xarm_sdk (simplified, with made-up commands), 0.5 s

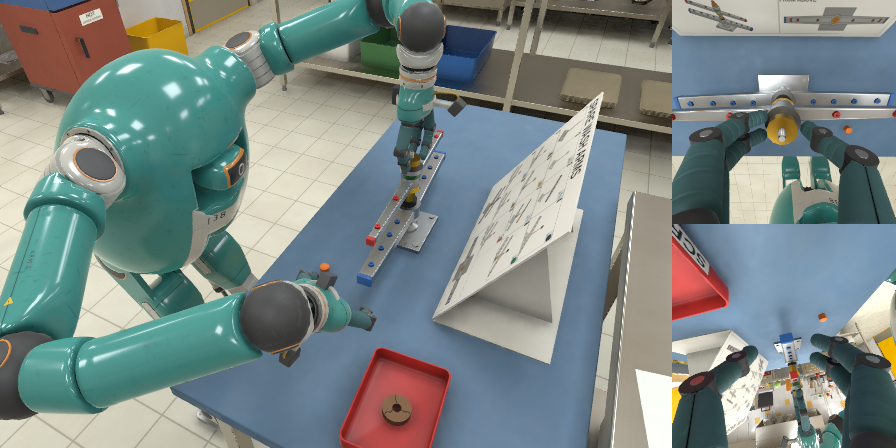R 504 -193 113, -4 72 -70, -99 8 15, 58, tips 0 -38 146, 12 37 146, -12 37 147. L 504 117 179, 1 0 -100, -8 -100 0, 36, tips 0 27 146, 12 -26 146, -12 -26 146. Base. Camera 716 -601 663, -35 67 -66, 90 44 -4
right.set_servo_cartesian([504.5, -193.0, 113.3, 168.2, 44.7, -103.0])
right.set_gripper_position(389)
right.move_thumb(0.0, -37.9, 145.9)
right.move_index(11.5, 37.0, 146.4)
right.move_middle(-11.5, 36.8, 146.7)
left.set_servo_cartesian([504.3, 116.5, 179.2, -179.8, -0.4, -4.8])
left.set_gripper_position(244)
left.move_thumb(0.0, 27.1, 145.5)
left.move_index(11.5, -26.1, 146.2)
left.move_middle(-11.5, -26.5, 146.4)
base.move(0.0, 0.0, 0.0)

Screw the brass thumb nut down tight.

right.set_servo_cartesian([504.5, -193.0, 112.4, 168.1, 44.7, -103.1])
right.move_thumb(0.0, -38.1, 145.9)
right.move_index(11.5, 37.0, 146.8)
right.move_middle(-11.5, 37.0, 146.4)
left.set_servo_cartesian([505.4, 117.1, 178.5, -180.5, -0.3, 62.0])
left.set_gripper_position(243)
left.move_thumb(0.0, 27.2, 145.5)
left.move_index(11.5, -25.8, 146.1)
left.move_middle(-11.5, -26.7, 146.4)
